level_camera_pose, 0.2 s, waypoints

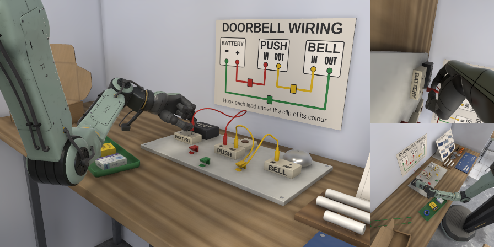R 32 312 1014, 83 49 -26, 34 -8 94, 0, tips 22 41 128, 25 67 131, 8 54 75, -13 51 67. Camera 377, 0 29 96, 100 0 0
R508578503583549474534492594000t500500500i500500500m500500500r500500500

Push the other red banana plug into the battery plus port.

R508579503t501505498i501496498m500499500r500499500
